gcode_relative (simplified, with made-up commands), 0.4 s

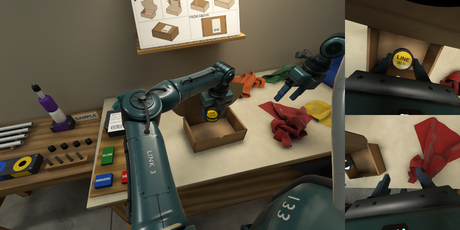R 486 -291 179, 13 21 -97, 6 -98 -21, 70. L 532 -14 119, 14 0 -99, 6 -100 1, 57. Base. Camera 83 212 600, 71 -9 -70, -20 -98 -7

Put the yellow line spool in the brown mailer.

T2 G91 G1 X4.2 Y-45.5 Z-57.1 A0.0 B0.0 C0.0 S53.3
